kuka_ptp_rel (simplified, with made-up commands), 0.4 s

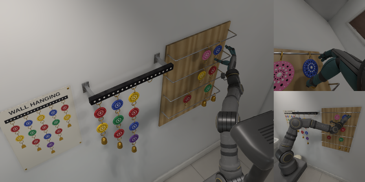R joints 12 28 -43 91 -15 -52 91, 548 -379 1305, 100 0 0, 0 -76 65, 72, tips 12 -3 105, 18 82 106, 3 81 105. Torso joints 564. Base. Camera -203 653 2167, 60 -40 -69, -55 -84 1

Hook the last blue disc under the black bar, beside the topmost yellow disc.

PTP_REL {A1 0.20, A2 2.41, A3 0.81, A4 -3.50, A5 1.73, A6 1.78, A7 -0.30}
GRIP(72.7)
